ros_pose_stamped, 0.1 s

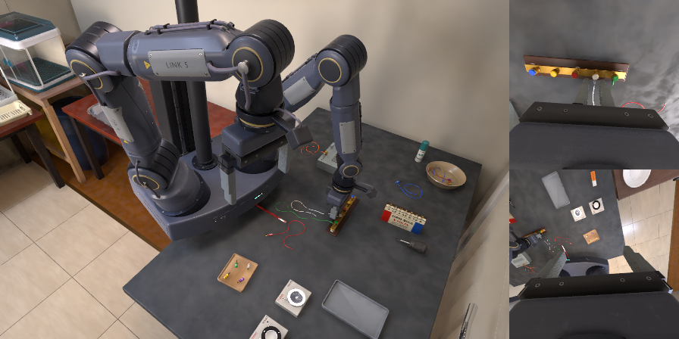R 415 -150 486, 0 0 -100, 0 -100 0, 110. L 348 255 35, 0 0 -100, 24 -97 0, 18. Base. Camera 723 -421 882, -56 48 -67, 64 77 1
right_pose: {position: {x: 0.4152, y: -0.1500, z: 0.4861}, orientation: {x: 1.000, y: 0.000, z: -0.001, w: 0.000}}
right_gripper: {position: 0.1100}
left_pose: {position: {x: 0.3484, y: 0.2551, z: 0.0346}, orientation: {x: 0.992, y: 0.123, z: -0.002, w: 0.000}}
left_gripper: {position: 0.0184}
base: {forward: 0.0000, left: 0.0000, turn_left: 0.000}

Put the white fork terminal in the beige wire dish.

right_pose: {position: {x: 0.4152, y: -0.1503, z: 0.4861}, orientation: {x: 1.000, y: 0.000, z: -0.001, w: 0.001}}
left_pose: {position: {x: 0.3488, y: 0.2543, z: 0.0314}, orientation: {x: 0.992, y: 0.123, z: -0.001, w: 0.001}}
base: {forward: -0.0001, left: 0.0000, turn_left: 0.000}
